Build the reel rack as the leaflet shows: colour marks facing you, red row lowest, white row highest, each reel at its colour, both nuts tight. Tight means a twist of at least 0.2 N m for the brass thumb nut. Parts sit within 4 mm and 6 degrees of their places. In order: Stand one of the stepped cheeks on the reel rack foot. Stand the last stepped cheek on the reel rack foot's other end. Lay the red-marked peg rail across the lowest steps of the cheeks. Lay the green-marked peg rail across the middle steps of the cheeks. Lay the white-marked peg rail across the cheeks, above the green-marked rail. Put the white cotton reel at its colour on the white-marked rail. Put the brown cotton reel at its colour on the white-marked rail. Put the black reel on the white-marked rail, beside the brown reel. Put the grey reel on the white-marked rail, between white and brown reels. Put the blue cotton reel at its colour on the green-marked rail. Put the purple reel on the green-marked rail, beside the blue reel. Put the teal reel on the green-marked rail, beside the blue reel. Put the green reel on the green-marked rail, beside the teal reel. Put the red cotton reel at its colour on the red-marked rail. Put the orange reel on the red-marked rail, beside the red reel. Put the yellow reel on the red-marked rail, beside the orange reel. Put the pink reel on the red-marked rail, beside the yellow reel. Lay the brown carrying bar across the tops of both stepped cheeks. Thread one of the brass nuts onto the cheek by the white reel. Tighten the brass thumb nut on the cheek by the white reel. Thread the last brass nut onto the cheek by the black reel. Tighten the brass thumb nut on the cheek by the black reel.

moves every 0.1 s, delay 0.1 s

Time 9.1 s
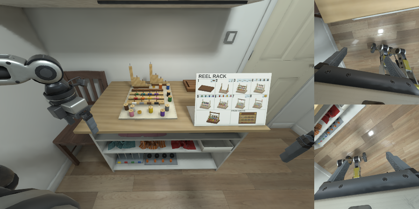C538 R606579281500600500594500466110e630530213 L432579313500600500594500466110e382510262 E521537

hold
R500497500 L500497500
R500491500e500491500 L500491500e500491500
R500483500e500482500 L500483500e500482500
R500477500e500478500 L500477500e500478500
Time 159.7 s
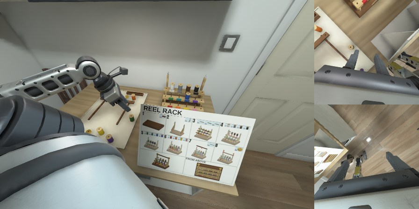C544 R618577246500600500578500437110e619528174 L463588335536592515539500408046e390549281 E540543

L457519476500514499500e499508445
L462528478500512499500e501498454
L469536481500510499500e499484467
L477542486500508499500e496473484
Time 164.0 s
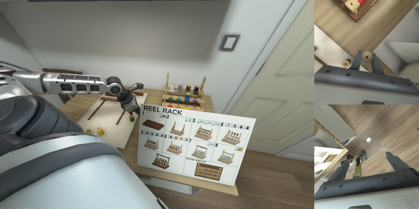C544 R618577246500600500578500437110e619528174 L482609347539591515537500407028e399537307 E540543

L547484526501489499500
L547485526500488499500
L547486525500487500500e547486532
L547488524500485500500e552486529
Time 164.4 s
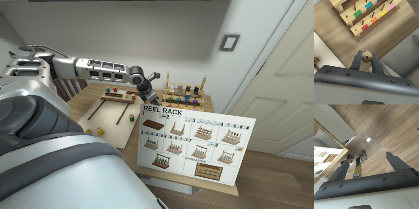C544 R618577246500600500578500437110e619528174 L502602359536591522552500415028e416532325 E540543

L548490524500483500500e553488524
L549492522500483500500e557492520
L549492521501484500500e556493514
L550493520501485499500
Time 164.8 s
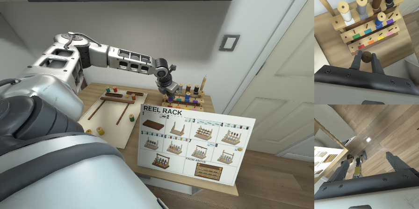C544 R618577246500600500578500437110e619529174 L526598370528591530573500432028e446527338 E540543

L551492519500488499500
L551493518500490500500
L549497518501491500500
L547500517501491500500
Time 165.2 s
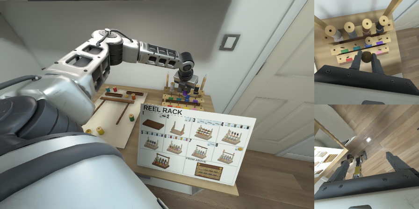C544 R618576246500600500578500437110e619528174 L545594378523591535583500444028e466526339 E540543

L538504515500491500500e553509487
L529509513500491500500
L516511509501494499500
L506511504
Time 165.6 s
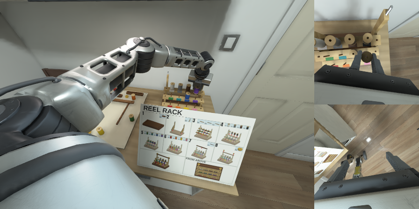C544 R618577246500600500578500437110e619528174 L563596385518591537590500457028e489531334 E540543

L500506502
L500502501500500500500
hold
hold
